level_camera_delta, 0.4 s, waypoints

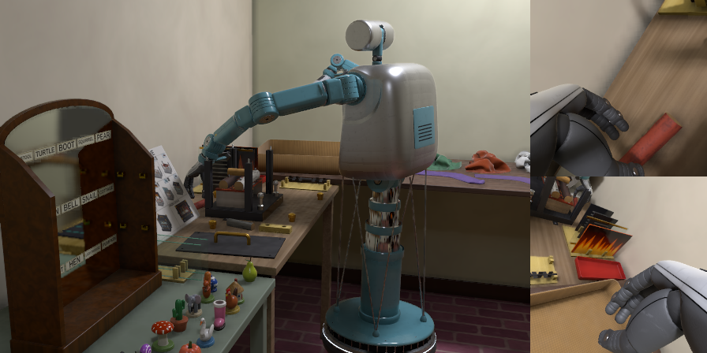R 259 292 2929, 0 100 0, -93 0 -36, 18, tips 15 30 124, 24 63 125, 6 63 125. L -264 590 2296, 6 98 -19, 88 -14 -46, 42, tips 15 -18 125, 24 -75 126, 6 -75 126. Base. Camera 644, 0 22 98, 100 0 0

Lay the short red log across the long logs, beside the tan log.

R500500500500500500499t500500500i500500500m500500500 L500526500500500500487t501493499i499505499m500504499
